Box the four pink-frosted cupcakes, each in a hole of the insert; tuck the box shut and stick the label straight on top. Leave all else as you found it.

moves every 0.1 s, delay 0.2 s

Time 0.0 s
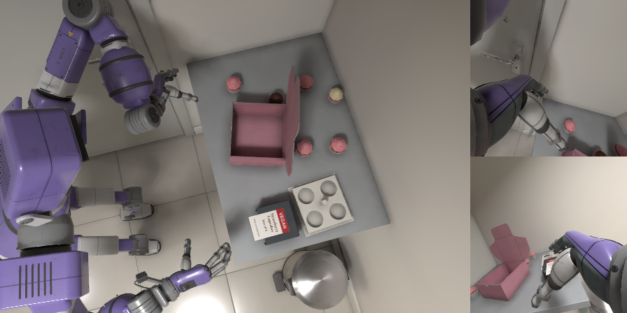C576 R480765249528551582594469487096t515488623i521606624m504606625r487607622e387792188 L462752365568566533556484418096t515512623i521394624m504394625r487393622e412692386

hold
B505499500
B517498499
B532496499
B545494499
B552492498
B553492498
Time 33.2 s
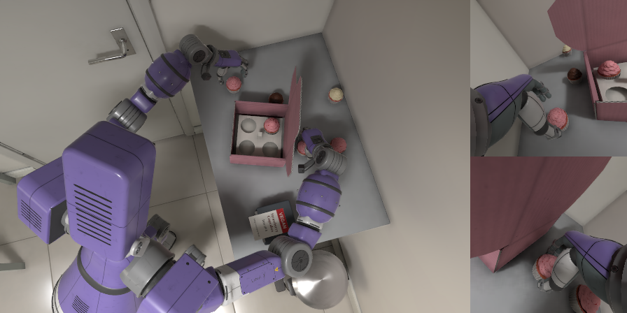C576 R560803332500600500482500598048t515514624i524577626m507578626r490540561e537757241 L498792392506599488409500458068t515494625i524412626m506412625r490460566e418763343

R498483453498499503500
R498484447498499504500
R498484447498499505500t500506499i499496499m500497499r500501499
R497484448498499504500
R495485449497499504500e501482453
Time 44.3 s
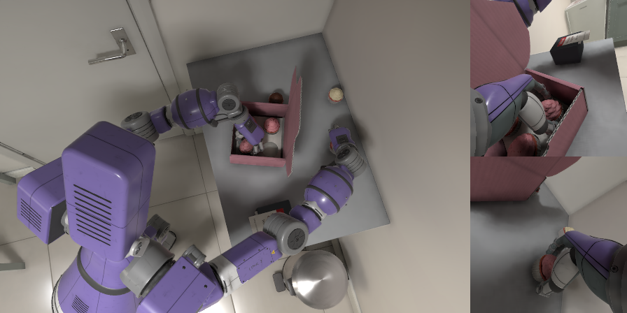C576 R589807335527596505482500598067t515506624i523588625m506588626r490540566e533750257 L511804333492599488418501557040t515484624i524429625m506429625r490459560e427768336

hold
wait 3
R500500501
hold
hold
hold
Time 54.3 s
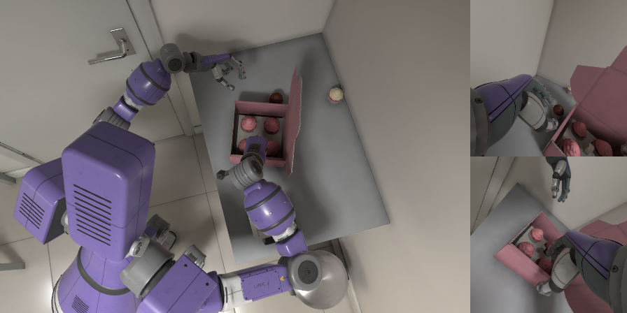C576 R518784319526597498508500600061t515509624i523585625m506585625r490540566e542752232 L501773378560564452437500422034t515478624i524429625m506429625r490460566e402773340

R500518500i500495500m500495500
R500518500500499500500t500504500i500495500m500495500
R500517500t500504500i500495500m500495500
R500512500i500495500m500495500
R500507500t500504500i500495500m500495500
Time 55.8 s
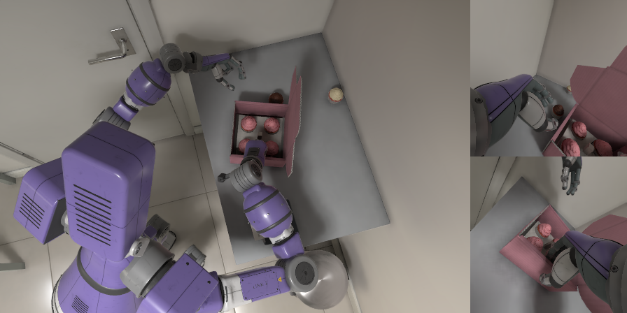C576 R518795319526597498508500600022t515526624i523563625m506563625r490540566e540756230 L501773378560564452437500422034t515478624i524429625m506429625r490460566e402773340

Rt500504500i500495500m500495500
Rt500504500i500495500m500495500
R500500499t499504500i500494500m501500500
R501500493500498501500t499504500i500500499
R503500486500495501500t500504500i500501499
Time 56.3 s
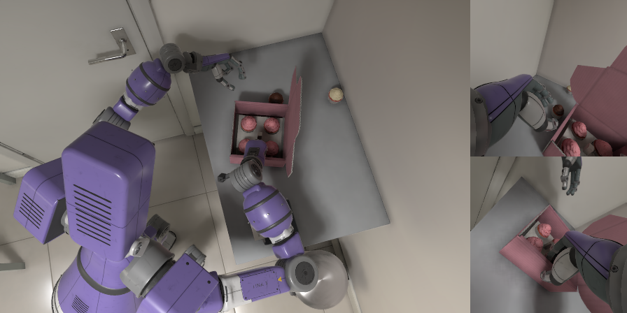C576 R518794320526597498508500600009t516531624i524556626m506556626r490540566e540756230 L501773379560564452437500422034t515478624i524429625m506429625r490460566e402773340

R505500482500491500500t500501500i500497499m500499500
R506500481500489500500t500504499i499492499m499496499
R508500482499487500500t501508497i498490497m499494497r500500497
R510501484499484500500t501512496i498490497m499494497
R511500487500483500500t501513496m500496498r500500497e505483475
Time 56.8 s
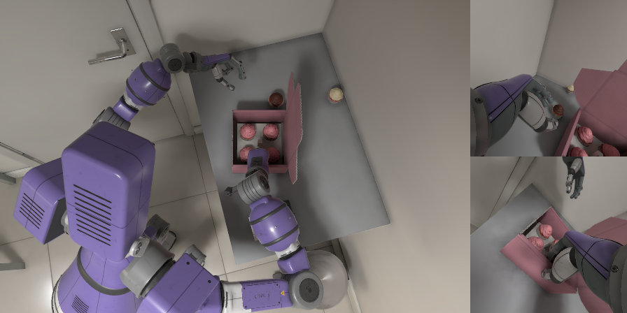C576 R521794312526597502493500600007t515534624i524555626m506556625r490540566e542754220 L501773378560564452437500422034t515478624i524429625m506429625r490460566e402773340

R511500489500483500500t501513496i498491497r500500497
R511500491500484500500t500513496
R510500493500485501500i497490496r500500497
R508500495500487500500
R507500496500489500500i497489496m500498499r500501497
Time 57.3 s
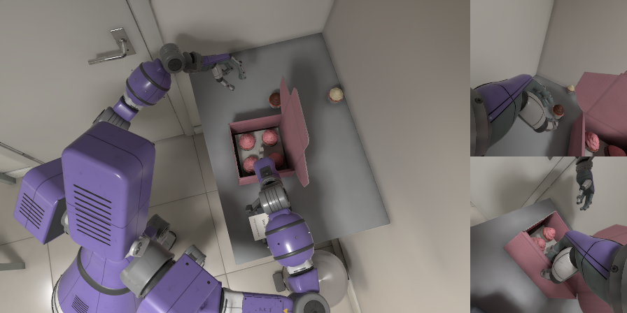C576 R526794306524597509463500593005t516534624i525556627m506554624r490540561e544746208 L501773378560564452437500422034t515478624i524429625m506429625r490460566e402773340

R506500497500492500500
R504500498500494500500
Rt498512496i498488496m500498500r500501498
hold
hold
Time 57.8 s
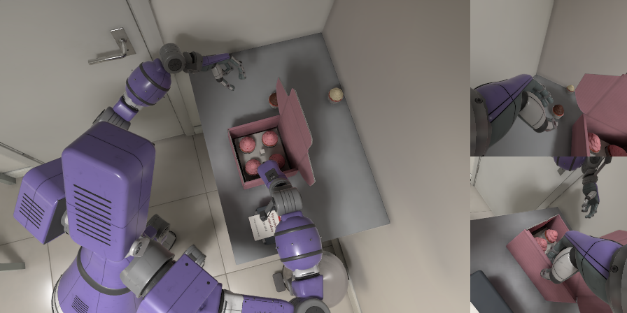C576 R529794304522597513448500586005t517535624i524556627m507554624r490541557e544744205 L501773378560564452437500422034t515478624i524429625m506429625r490460566e402773340

Rr500501499
hold
R500501499
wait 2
R501501499500497500500
R502501500500494500500t497512496m500500499
R504501501499492500500
R505501501499490500500
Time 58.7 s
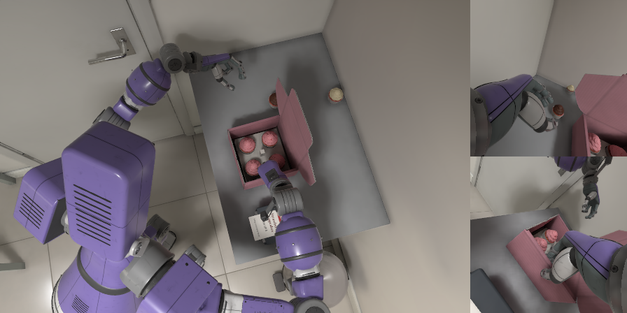C576 R529794304522597514447500585005t517534624i525556627m507553625r490543555e544744205 L501773379560564452437500422034t515478624i524429625m506429625r490460566e402773340

R505501502500490499500m499496498
R505501502500491499500
R504501502500492500500
R503501501500494500500
Rt494513496m500499500
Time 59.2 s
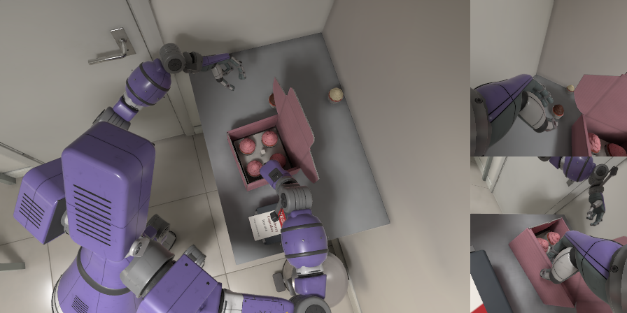C576 R531794305520597517434501575005t518534624i525556627m506552623r490543555e545744207 L501773378560564452437500422034t515478624i524429625m506429625r490460566e402773340

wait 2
Rt497506498i499494498
Rt500501500i500500501m500500499
Rt500499500i500501500m500501500
Rt500499500i500502500m500502500
Rt499498499i500502499m500503500
Rt499497500i500503500m500503500
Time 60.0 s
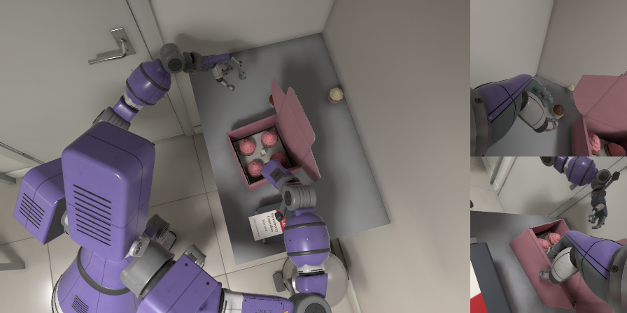C576 R532794305519597518430501572008t519532625i525558627m506552623r490543555e545744208 L501773378560564452437500422034t515478624i524429625m506429625r490460566e402773340

Rt498491500i499512499m500511501r500499504
Rt498488500i499514498m500516501r500499505
Rt498492500i499510499r500500506
Rt498498500m500508501r500499506
Ri500500501r500499505
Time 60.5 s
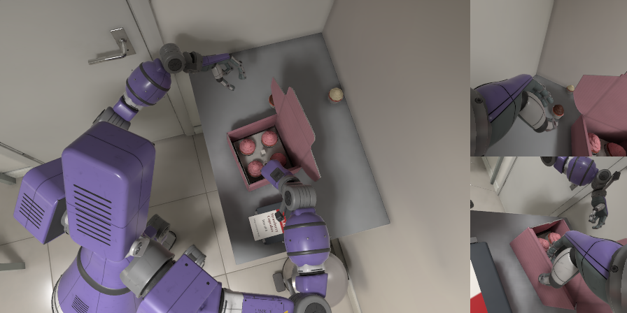C576 R532795305519597518430501572031t517522624i524570625m506566624r490542559e545744208 L501773378560564452437500422034t515478624i524429625m506429625r490460566e402773340

Ri500499500r500498504
Rt500501500r500499502
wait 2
R500498501 L500497500
R500491501e497500500 L500490500e501492499
R501482501501500500500e494497499 L500481500e502482498
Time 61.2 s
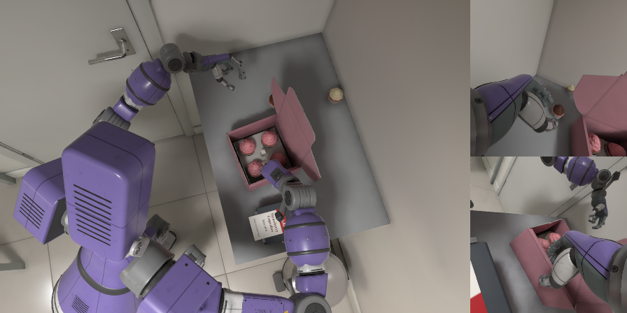C576 R532795305519597518430501572034t515522625i524571626m506571625r490540566e545744208 L501773378560564452437500422034t515478624i524429625m506429625r490460566e402773340

R501475500e493492499 L500474500501500499500e502476497
R500471500e494489501 L500470500e503474497
R500473500500500499500e494487501 L500472500e503474498
R500478500e494486501 L500478500e502475497
R500479500e494485501 L500480500e502475495
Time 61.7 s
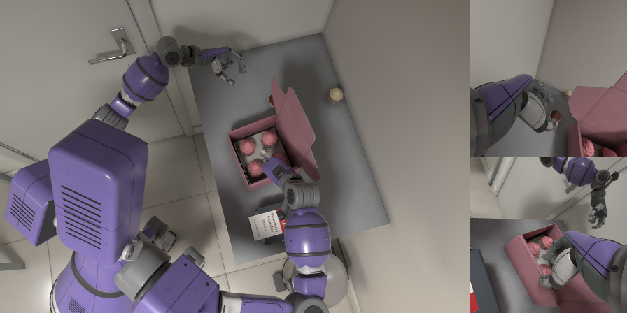C576 R532783305519596519430500572034t515522624i524571626m506571625r490540566e542741208 L501761379561564453438502422034t515478624i524429625m506429625r490460566e404763340

R500480500e493485501 L500480500e502474494
R500481500e492485501 L500481500e502474494
R500484500e491487501 L500484499e502475493
R499489499499500501500e489490501 L500490499e502476491
R499498499e489497502 L500501500499500501500e503483491
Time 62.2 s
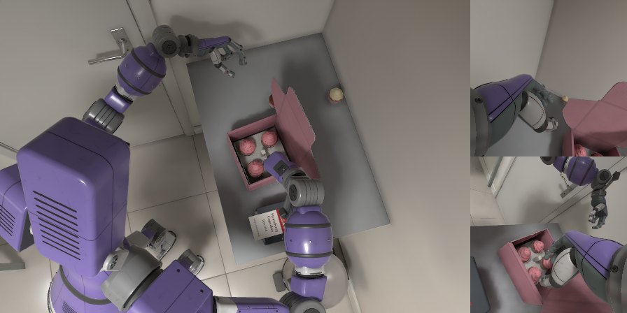C576 R532771305520596519430500572034t515522624i524571626m506571625r490540566e538733208 L501749379561564453437502422034t515478624i524429625m506429625r490460566e405749337

R499504499e493502501 L500506500e503494495
R500505499499500500500
R500499500
R500496501
hold
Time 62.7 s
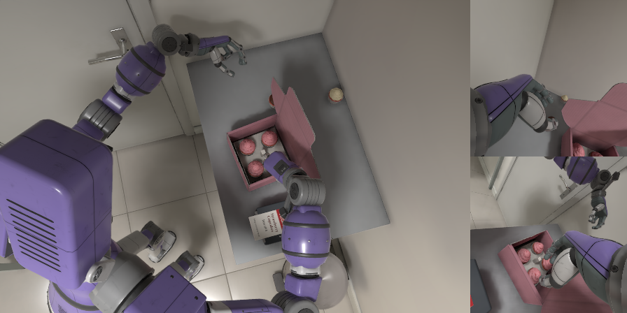C576 R532770305519597518430500572034t515522624i524571626m506571625r490540566e534731209 L501748378560564452437500422034t515478624i524429625m506429625r490460566e406742333

R501497500501502502500 L506500500
R503495500503506504500 L514502501500501500500
R505492500505511506500 L524504501500502500500
R506489500506516509500 L533506501500502501500
R508487500507519512500 L537507501501502501500
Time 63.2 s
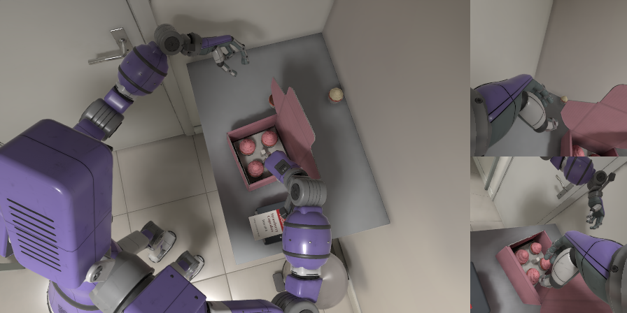C576 R532769305517597519433497574034t515522624i524571626m506571625r490540566e534731208 L504748379560564451437500422034t515478624i524429625m506429625r490460566e408741334

R508486500508521513500 L536508501501502500500
R508485499508522513500 L530507501
R508485499508522512500 L521504501500501500500
R507486500508521512500 L512502501
R508486500509522513500 L505500500501500500500
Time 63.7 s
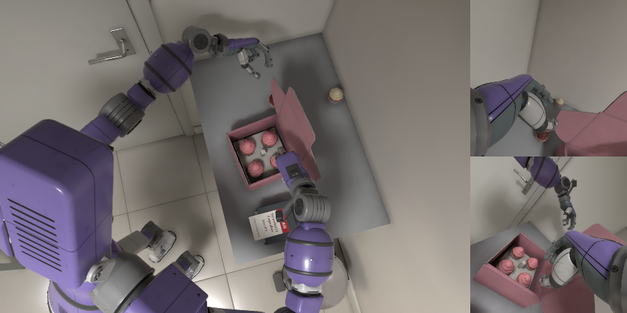C576 R536762305504596528467475591034t515522624i524571626m506571625r490540566e533731198 L522752379557564449434500425034t515478624i524429625m506429625r490460566e425730333

R508486500509522513500
R507486499508522513500
R507486499508522513500
R507486500508522513500 L500500501
R507487500508522513500
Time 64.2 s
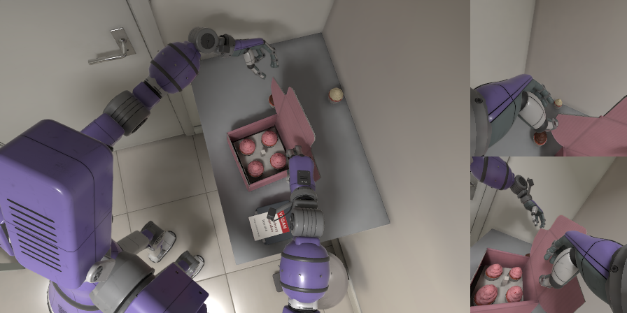C576 R540754305496590543514458590034t515522624i524571626m506571625r490540566e531731190 L525753379557564449433500426034t515478624i524429625m506429625r490460566e429727332

R507487500508522513500
R508489498509522513500
R509491496508522513500
R510495494507522514500
R511498492507521515500
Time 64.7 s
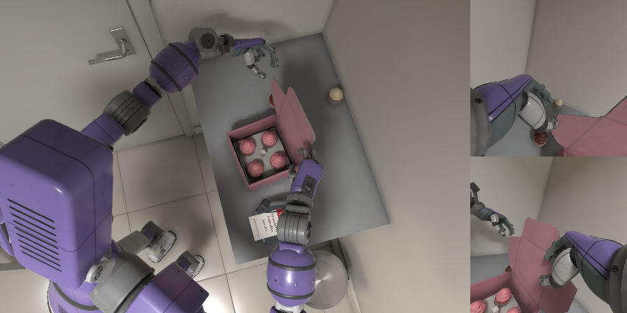C576 R544746305496581558558454567034t515522624i524571626m506571625r490540566e524742189 L525753379557564449433500426034t515478624i524429625m506429625r490460566e429726333

R513501489507521515500
R514504487506520515500
R515509484506520516500
R516513482506520517500
R517514481505519516500
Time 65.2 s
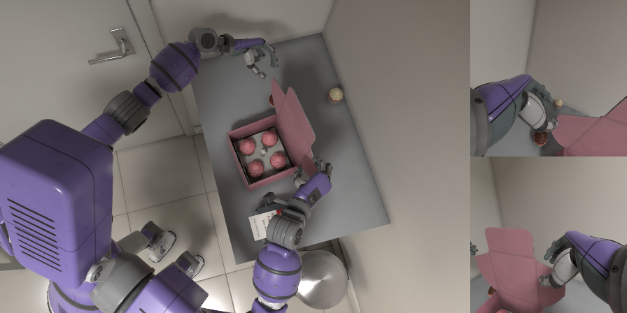C576 R550745301500573569587467535034t515522624i524571626m506571625r490540566e513755194 L525753379557564449433500426034t515478624i524429625m506429625r490460566e429726333

R516514482504517515500
R513511485503513512500
R509508490502510508500
R505504494501506505500
hold
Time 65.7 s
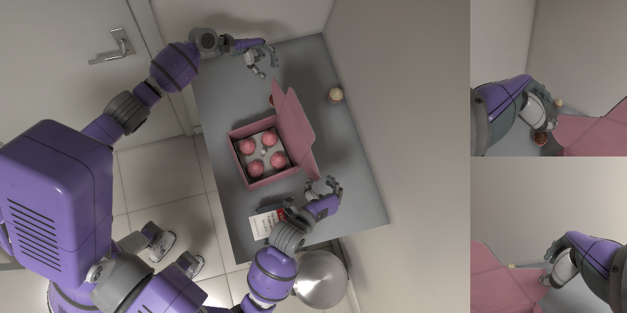C576 R560752291504565576600495498034t515522624i524571626m506571625r490540566e505762196 L525753379557564449433500426034t515478624i524429625m506429625r490460566e429726333

R500500500
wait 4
R500500501
hold
hold
R500500501t500501500i500498500 L500500499i500501500
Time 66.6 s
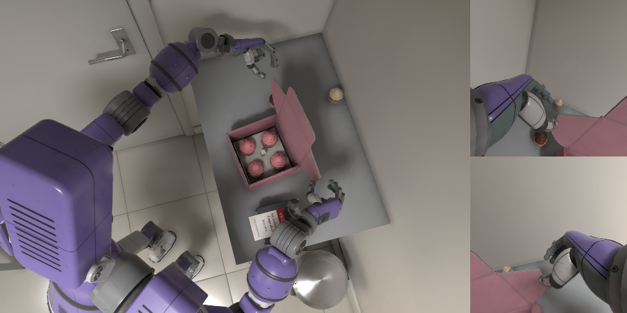C576 R561753289505565576600500493034t515522624i524571626m506571625r490540566e504762197 L525753379557564449433500426034t515478624i524429625m506429625r490460566e429726333

R498503506501500500500t500505500i500494500m500495500 L503504494t500496500i500505500m500504500
R496508511t500505500 L506508489
R496509514t500505500i500494500m500495500 L508509486499500500500t500496500i500505500m500504500
R497507516t500505500i500494500m500495500 L508507486t500496500i500505500m500504500
R497507515t500505500i500494500m500495500 L508507487t500496500i500505500m500504500
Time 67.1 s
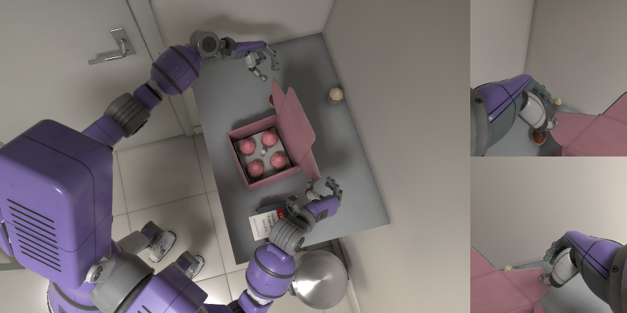C576 R560755292505564576600500493026t515526625i524567626m506568625r490540566e503763199 L526755376557565449433500426028t515475624i524432625m506431625r490460566e429729331

R496506512t500504500i500494500m500495500 L507506489t500496500i500505500m500504500
R498503507t500505500i500493500m500495500 L504503493t500496500i500505500m500504500
Rt500505500i500493500m500495500 Lt500496500i500505500m500504500
Rt500505500i500493499m500495500 Lt500496500i500506500m500504500
Rt500505500i500495499m500495500 Lt500496500i500506500m500504500
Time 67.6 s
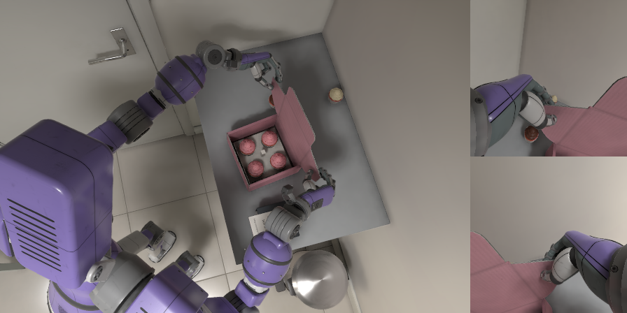C576 R558758299505564577600500493012t515532625i524558626m506560625r490540566e501765205 L530758370557564449433500426016t515469624i524440626m506437625r490460566e430733328

Rt499505500m500495500 L500500500t500496500i500506500m500504500
Rt500503499m500499499 Lt499496500i500505499m500505500
Rt501507497i499497499m500497498r500500499 Lt499496500m500505500
R499500500501501500500t501511496i498495498m500495497r500500497 Lt500499500m500501500
R496501499503503500500t501511496m500494497e493504498 L497501499499498499500t501495498i499502499m500501498
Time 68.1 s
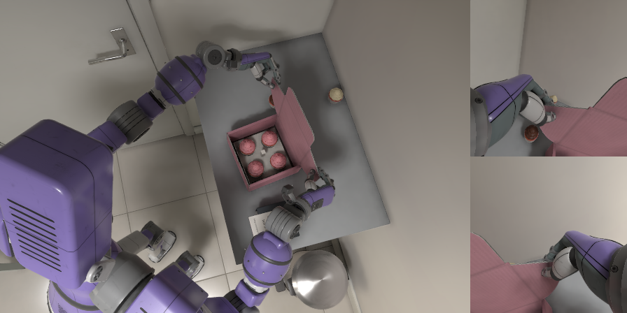C576 R559758299505564577600500493002t515537625i524551625m506556626r490540566e501765205 L530758370557564449433500426003t515464624i524448626m506443625r490460566e430733328

R492501498505506499500t501511496i499494498m499493497r500500497e485508499 L493501497497495497500t501491497i499504499m500503498r500500498
R486501497508509499500r500500497e473513502 L490502494496493495500t501489496i498505498m499505497r500500497
R482501498510511498500e463516505 L488502492495491493500
R479502500511513497500t502510497r500500497e455516510 L486502490495489492500i498506498m499506497r500500497e472532488
R477502503511515497500e457513511 L486502486494488491500t503491497r500500497e469530488
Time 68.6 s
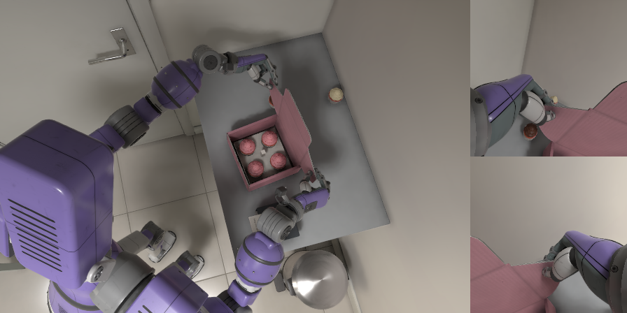C576 R555758298513558580599500484000t515538624i524550625m506556625r490540562e495768205 L527758369563560450438500421000t515462624i524450625m506443625r490460564e425740327

R476502507510516497500t504510497r500501497e467508512 L489502482494487491500e471527485
R477501511509516497500e476505515 L492502480495487491500t504493498r500500497e477525482
R478501514506517498500t504508498i497492497r500501498e484502523 L495501477497487493500e484524476
R480500517503518499500e491500529 L496501476498485495500i498510496m500504499r500499497e492523470
R483500519502517499500t503509497i497490496m500498499r500501499e496498533 L499501476498484496500e500522465
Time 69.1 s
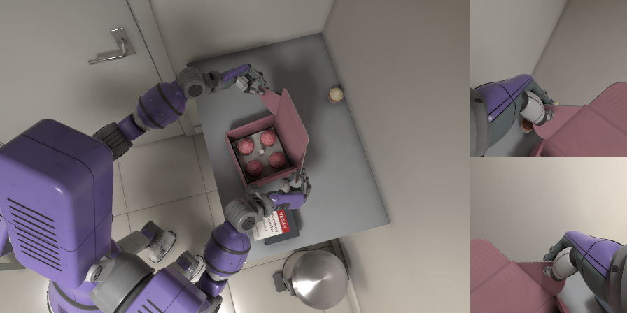C576 R545758299539542582590499457000t514540624i525552626m506554625r490541558e476774210 L521758363582544463459500409000t514460623i524448626m506445624r490460560e409756320

R485501520502515499500e500497534 L501501477499484497500i498509496m500501500e507519463
R488500520501512499500i498491496m501500500r500502499e505496530 L503501479500486498500t502491497m500499501r500499499e510515464
R491500518500508499500e509495524 L505500480500488499500e511510469
R495500513e507496514 L506499481500491499500e509505478
L507499483500494499500t500491497r500498499e506503486
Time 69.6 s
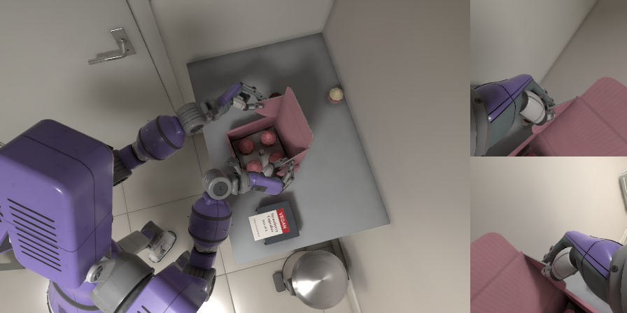C576 R538758307563537568574500432000t517538624i525554627m506552624r490542556e474773226 L519758353591538487486500401000t516462624i525446626m506447623r490459557e409766302

Rt499510497i496488496 L506499488e504501494
Le502500499
L504500495
Lt497490497i496514496
R499500503 L504500496500502500500
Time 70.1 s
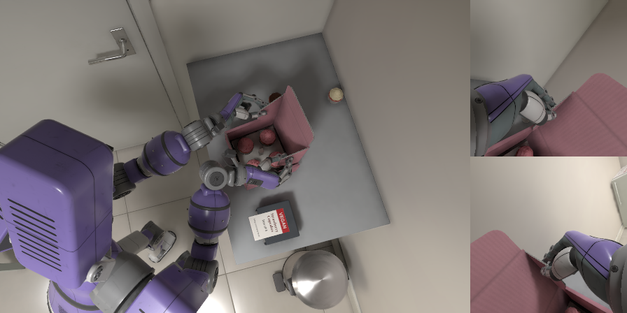C576 R537758309566537566571499429002t518538624i525556627m507554625r490543556e475772229 L521758348593537498498500400003t518462624i526443627m506445625r490457556e412768295

R497501502 L501502495e496500503
R491505500t498511496i497486495e506500494 L495505493t498489496i496515494e487501507
R485509498e510500489 L490509491e480503509
R482513496e510501488 L487513489e476503508
R482516495e506501487 L486516489e474503508
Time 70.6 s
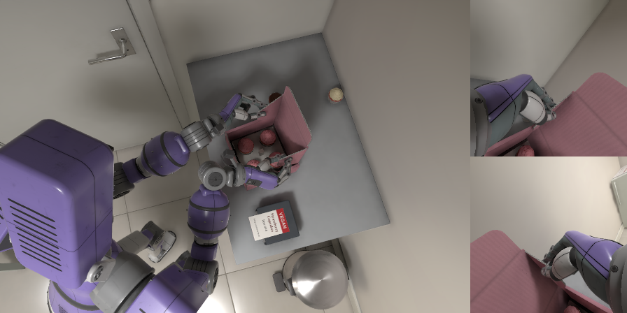C576 R535759309566537566571499429002t517539624i524556627m507555625r490543556e476772228 L519759347593537498498500400003t517463624i525443628m506445625r490457556e409769295

R483518495e499502488 L486518490e474502508
R485520495e494503488 L487520492e476501506
R487522494t502510496i496485494e493503487 L488522494t502489497m500504498e480502502
R490521493e494502486 L489521497e483502499
R493518493e496502488 L491518499e487501499
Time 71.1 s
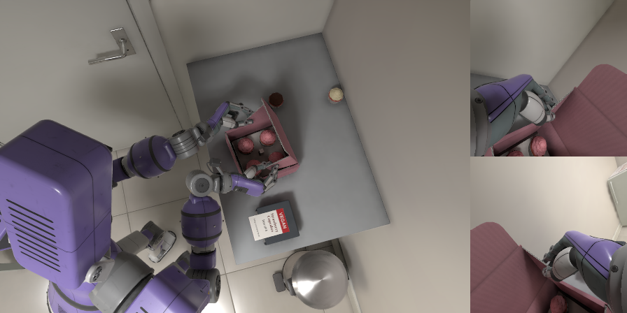C576 R526766305566536566571499429002t514539624i525557627m507555625r490543556e477773221 L510766344593536498498500400004t514463624i526443627m506446624r490457556e396770298

R496514496t503511497m500499500e498501491 L495514500e492500501
R498509499 L499508500t504489496i496515494m500502499
R500504500i496487495m499496498
hold
hold
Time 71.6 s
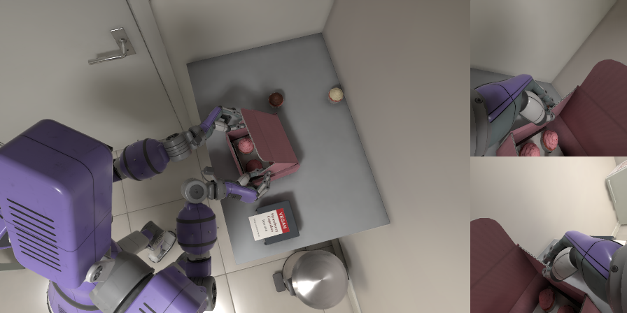C576 R522773302565536566571500430001t515537624i525554626m507553625r490543556e474774216 L505773344593536497497500400002t514463624i525445626m506448624r490457556e390771297

L500500500500500500500
hold
Rt503512496m500498499
Lt505488497
Lt503492498i496510497m500501500
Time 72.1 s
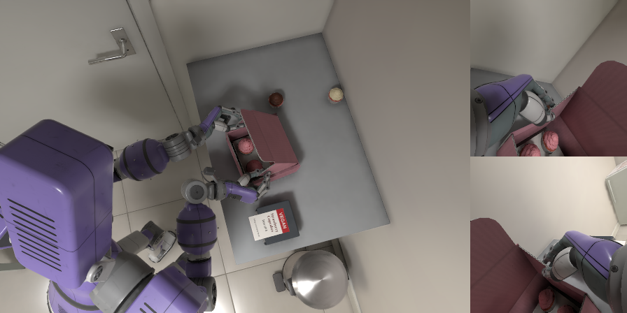C576 R522773301565536566571500430000t515537624i525554626m506552624r490543556e474774216 L505773344593536498498500400001t514463624i525446626m506448624r490457556e390771296

Lt501498499i499503499m500501500
Lt500501500i500499500m500499500
Lt500501500m500498500
Lt500502500i500498500m500497500
Lt500503500i500498500m500497500
Rt503512496m500499500 Lt500506500i501490500m500493501r500501502
Lt501507500i500489498m500491501r500502506
Lt501504500i498489498m500492501r500503507
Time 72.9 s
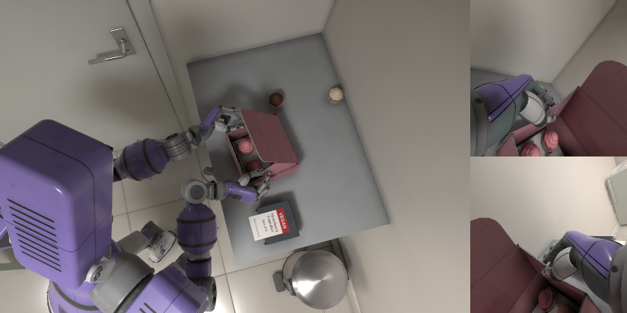C576 R522773301565536566571500430000t515537624i525554626m506552624r490543556e474774216 L505773344593536497497500400008t514467624i526442627m506445624r490457556e390771296

Li498497499m500495501r500502506
Li498501500r500501505
Li499503500
L499500500i500502500
L492499497500501501500
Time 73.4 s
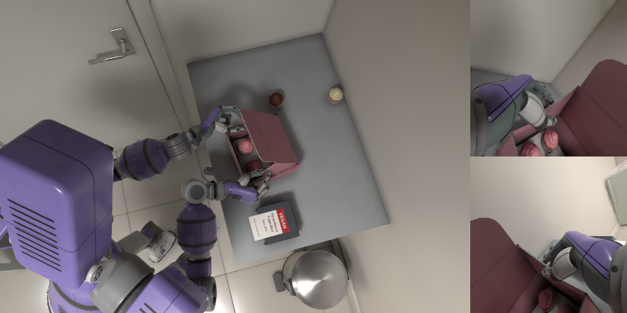C576 R522773301565536566571500430000t516537624i525554626m506552624r490543556e474774216 L505773343593536497497500400023t515472624i524433625m506435625r490460565e390771297

L485497494
L479494493
L478487493500500501500
L486474497501502503500e486493516
L496461501502503504500e498488530
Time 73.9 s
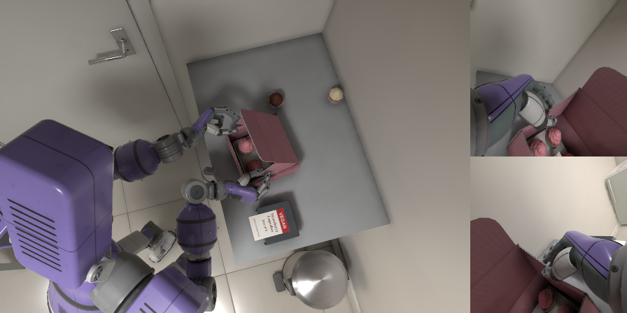C576 R522773302565536566571500430000t516537624i525554626m506552624r490543556e474774216 L498771341593538497496500400022t515472624i524434625m506435625r490460566e384771296

L501452503502504505500
L503451504502505505500
L504448505502505505500
L506450503502505506500e524478537
L512453498504506509500e532473537
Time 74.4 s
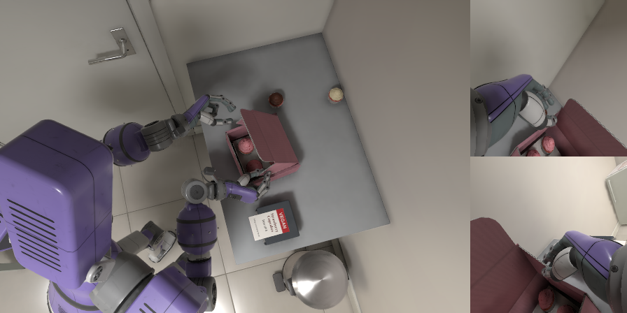C576 R522773302565536566571500430000t516537624i525554626m506552624r490543556e474774216 L496748341589545492490503401022t515472624i524434625m506435625r490460566e384765310

L519461491506507513500e541470532
L529479481507509516500e546472521
L536497473508510518500e548476511
L534508473507509516500e542481503
L529510477506507513500e534485499
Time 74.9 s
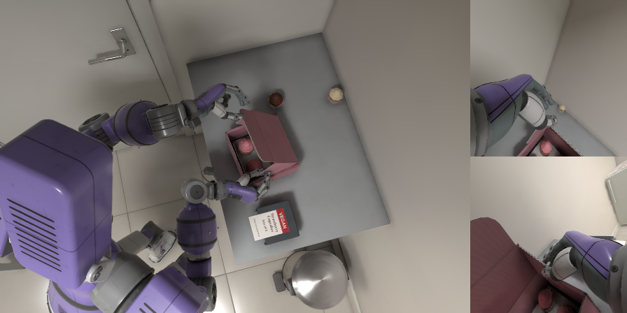C576 R522773302565537566571500430000t516537624i525554626m506552624r490543556e474774216 L506730335575565486475509404022t515472624i524434625m506435625r490460566e404751327

L521508483504505510500e524488498
L513505489503503507500e514489502
L506503495e506492503
L502501499
hold
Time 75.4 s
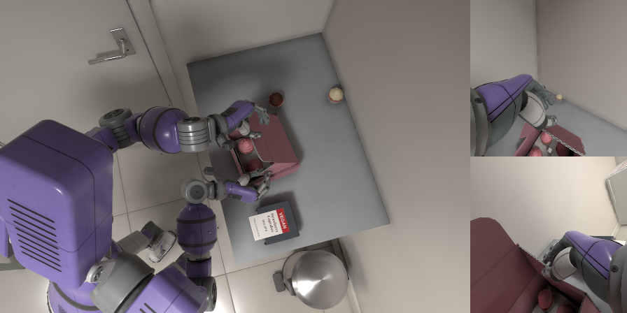C576 R522773302565537566571500430000t516537624i525554626m506552624r490543556e474774216 L517734325558580487463511408022t515472624i524434625m506435625r490460566e420742328

hold
L495504498t500497500i500502500m500504500
L489508496t500495500i500504500m500505500
L485511496499501498500i500504500m500505500
L485511496497503495500t500496500i500504500m500505500
Rt504512496 L484514496495506492500t500496500i500504500m500505500
